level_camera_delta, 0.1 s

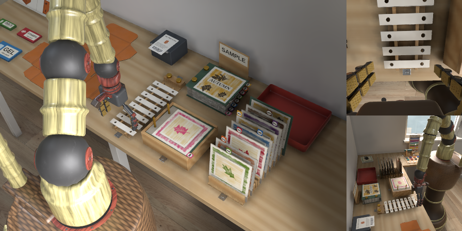R -293 1245 1090, 0 100 0, 79 0 -61, 132. Base. Camera 2075, -6 75 66, 100 8 0

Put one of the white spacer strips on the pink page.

R502509498500501500500 B500500500
